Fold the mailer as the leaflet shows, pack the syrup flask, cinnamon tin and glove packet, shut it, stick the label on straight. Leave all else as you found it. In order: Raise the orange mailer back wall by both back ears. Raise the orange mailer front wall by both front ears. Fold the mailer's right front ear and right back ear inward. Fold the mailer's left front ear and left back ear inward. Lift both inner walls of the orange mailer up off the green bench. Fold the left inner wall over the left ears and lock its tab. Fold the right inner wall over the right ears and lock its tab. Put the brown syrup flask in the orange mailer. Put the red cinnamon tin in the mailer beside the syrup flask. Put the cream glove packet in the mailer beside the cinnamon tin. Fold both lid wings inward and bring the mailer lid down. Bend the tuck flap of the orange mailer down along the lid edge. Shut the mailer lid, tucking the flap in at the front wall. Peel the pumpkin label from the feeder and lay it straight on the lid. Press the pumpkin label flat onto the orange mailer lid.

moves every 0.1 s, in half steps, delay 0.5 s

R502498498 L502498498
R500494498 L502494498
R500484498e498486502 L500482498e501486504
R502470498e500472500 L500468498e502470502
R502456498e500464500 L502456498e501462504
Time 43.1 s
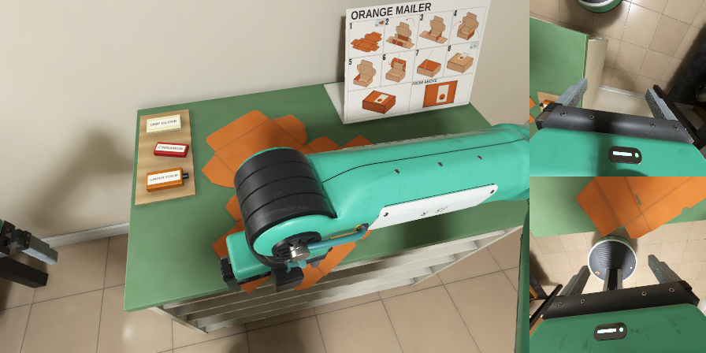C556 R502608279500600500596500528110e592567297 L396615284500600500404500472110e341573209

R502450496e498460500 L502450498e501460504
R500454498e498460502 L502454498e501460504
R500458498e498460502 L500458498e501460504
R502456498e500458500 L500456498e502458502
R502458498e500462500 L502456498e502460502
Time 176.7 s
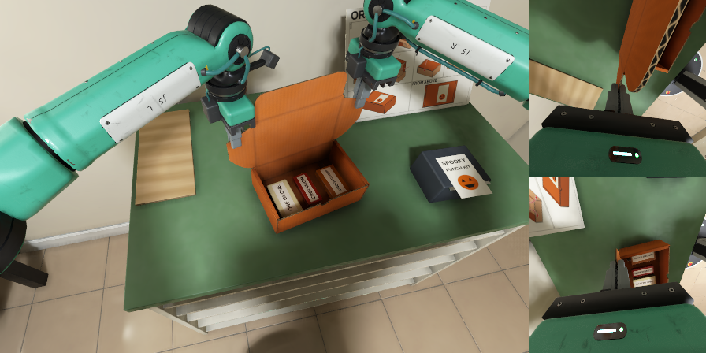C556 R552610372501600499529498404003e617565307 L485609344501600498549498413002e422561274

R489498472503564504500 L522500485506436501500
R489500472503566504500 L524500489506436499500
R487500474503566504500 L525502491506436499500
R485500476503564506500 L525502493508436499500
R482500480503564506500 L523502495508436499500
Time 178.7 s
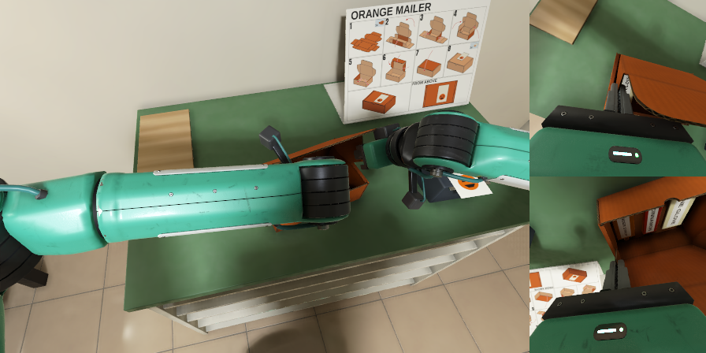C556 R551623345476579557406496466003e651579283 L505622326476579557590496543003e427564276

L494504497
L497498494496498498517
L507482477
L511470457500500500500
L496466447
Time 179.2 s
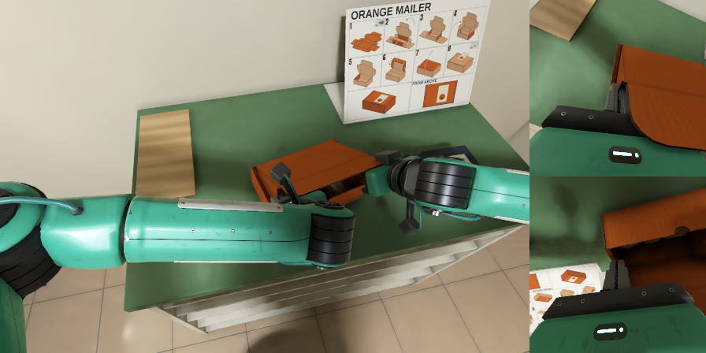C556 R552632342473572564407497463003e654583278 L506631323474572564591497541003e430569277

L473470444e469484490
R500504498 L446480449499500496500e442484479
L435486456497502490504e418492466
L451490472492504467500e394508447
L477490487487508444504e380524427
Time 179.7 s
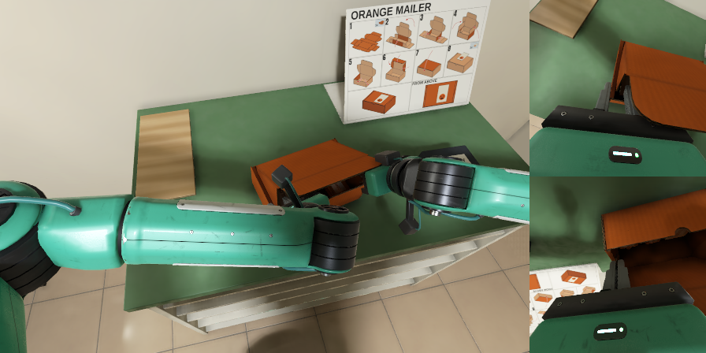C556 R552632343473572564407498463003e654583278 L507629318474573563591497541025e430568277

L495490495485510430500e378540410
L504486499484512421503e391544402
L506482501484514417500e404546395
L506478501484512417503e418544397
L510478501484512417500e441544410
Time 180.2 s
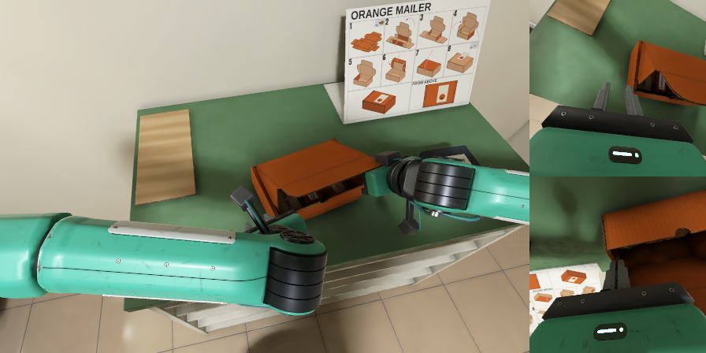C556 R552632343473572564407498463003e655583278 L495623306484577561591487540029e412566269

L514478502484512417503e461546427
L517480506487512424500e487576442
L519484508488510430500e510608451
L521486507486510432500e534632456
L521484509487510430500e558650455
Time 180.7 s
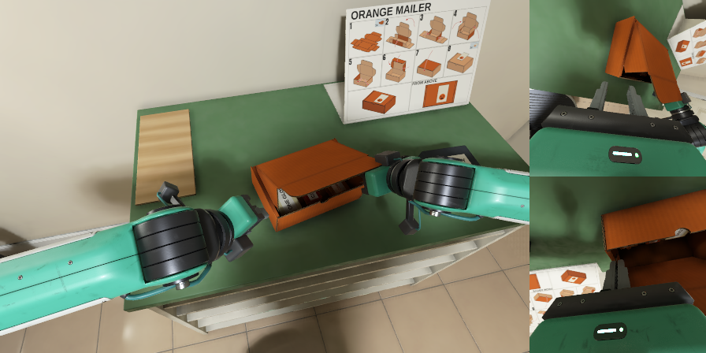C556 R552632343473572564407498463003e655583278 L495619306548575547566435538037e384577243

L519484508487510430504
L513486506489508440500
L508490503493504459500
L504496500496502479500
L502498498
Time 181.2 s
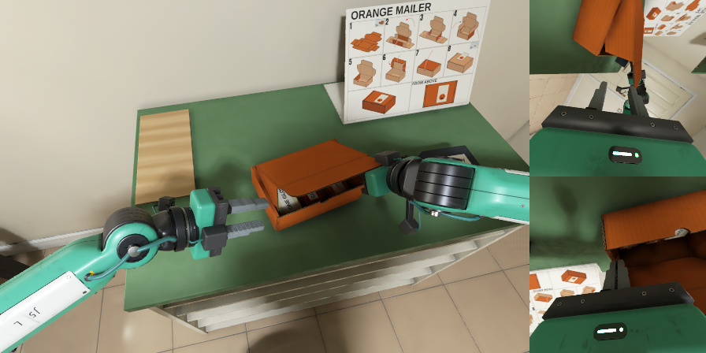C556 R552632342473572564407498463003e655583278 L499614308590530531514412545040e381600226

hold
hold
hold
hold
L504500499
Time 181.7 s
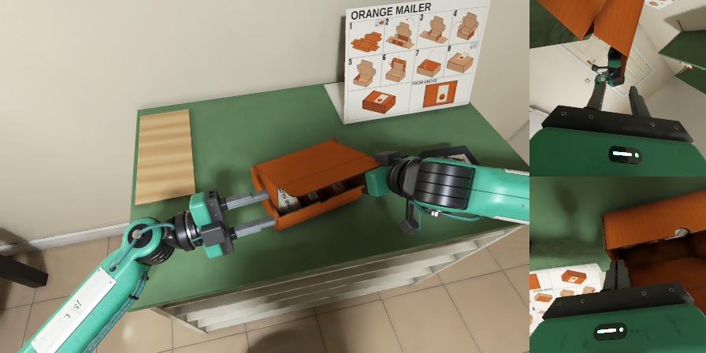C556 R552632342473572564407498463003e655583278 L502611309596490525478418553044e397626218

L504500500
L502498500
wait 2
L511496505502500500497
L525494511502502502488
L538492515502502502500
